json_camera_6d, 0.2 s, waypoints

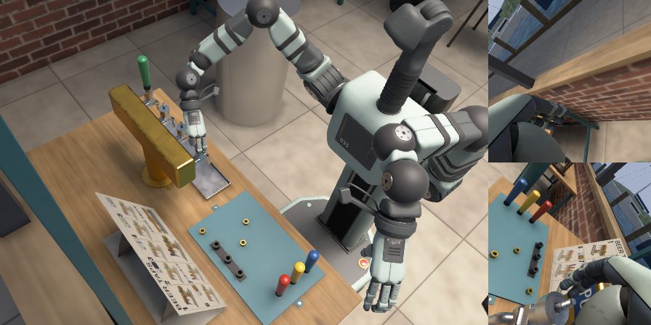R -136 -55 1229, -4 65 76, 23 75 -62, 40, tips 12 13 105, 20 66 106, 5 65 105, -8 34 55. L 223 210 723, -7 58 81, 8 -81 59, 81, tips 13 10 103, 18 -89 104, 3 -89 105, -11 -90 102. Base. Camera 1237, 7 -58 -81
{"right": {"position": [-0.136, -0.055, 1.229], "rotation": [0.971, -0.150, 0.185, 0.234, 0.745, -0.624], "gripper": 0.040, "thumb": [0.012, 0.013, 0.105], "index": [0.020, 0.066, 0.106], "middle": [0.005, 0.065, 0.105], "ring": [-0.008, 0.034, 0.055]}, "left": {"position": [0.223, 0.210, 0.723], "rotation": [-0.994, -0.108, -0.012, 0.080, -0.805, 0.587], "gripper": 0.081, "thumb": [0.013, 0.010, 0.103], "index": [0.018, -0.089, 0.104], "middle": [0.003, -0.089, 0.105], "ring": [-0.011, -0.090, 0.102]}, "base": [0.000, 0.000, 0.000]}

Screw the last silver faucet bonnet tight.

{"right": {"position": [-0.135, -0.051, 1.232], "rotation": [0.789, -0.473, 0.393, 0.615, 0.611, -0.499], "gripper": 0.029, "thumb": [0.012, 0.019, 0.105], "index": [0.020, 0.058, 0.105], "middle": [0.005, 0.059, 0.105], "ring": [-0.008, 0.034, 0.055]}, "left": {"position": [0.223, 0.211, 0.722], "rotation": [-0.994, -0.108, -0.013, 0.080, -0.806, 0.586], "gripper": 0.081, "thumb": [0.013, 0.010, 0.103], "index": [0.018, -0.089, 0.104], "middle": [0.003, -0.089, 0.105], "ring": [-0.011, -0.090, 0.102]}, "base": [0.000, 0.000, 0.000]}
